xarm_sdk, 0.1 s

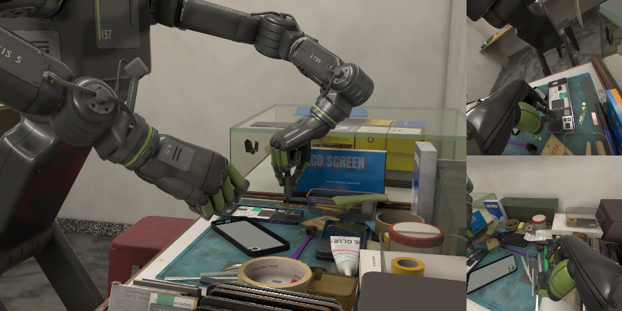R 370 -243 135, 0 65 -76, 100 0 0, 16, tips 17 25 107, 17 69 108, 6 44 74, -10 40 66, -21 39 59. L 408 87 84, -7 6 -100, 93 37 -5, 1, tips 17 -34 124, 16 -56 126, 6 -45 62, -10 -44 55, -20 -38 54. Base. Camera 609 -901 349, -29 93 -21, 95 30 -1
right.set_servo_cartesian([370.0, -243.5, 134.9, 179.8, -40.2, 90.0])
right.set_gripper_position(141)
right.move_thumb(17.2, 25.3, 106.5)
right.move_index(17.2, 68.7, 107.6)
right.move_middle(6.4, 43.8, 74.0)
right.move_ring(-9.6, 40.0, 66.1)
right.move_little(-21.1, 39.0, 59.4)
left.set_servo_cartesian([408.4, 86.8, 84.4, -177.3, -4.5, 111.4])
left.set_gripper_position(13)
left.move_thumb(16.9, -34.1, 124.0)
left.move_index(16.1, -55.8, 125.7)
left.move_middle(6.5, -45.3, 62.0)
left.move_ring(-10.0, -43.7, 55.4)
left.move_little(-20.4, -38.3, 54.4)
base.move(0.0, 0.0, 0.0)

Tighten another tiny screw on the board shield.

right.set_servo_cartesian([370.1, -243.1, 135.1, 179.8, -40.2, 90.0])
right.set_gripper_position(144)
right.move_thumb(17.4, 24.7, 106.6)
right.move_index(17.4, 69.2, 107.7)
right.move_middle(6.4, 43.7, 73.3)
right.move_little(-21.4, 39.5, 59.0)
left.set_servo_cartesian([407.9, 87.6, 81.5, -177.2, -4.6, 102.0])
left.set_gripper_position(0)
left.move_thumb(18.1, -52.1, 118.0)
left.move_index(20.1, -36.5, 117.5)
left.move_ring(-10.2, -43.8, 55.2)
left.move_little(-19.8, -38.3, 54.5)
base.move(0.2, 0.0, 0.0)
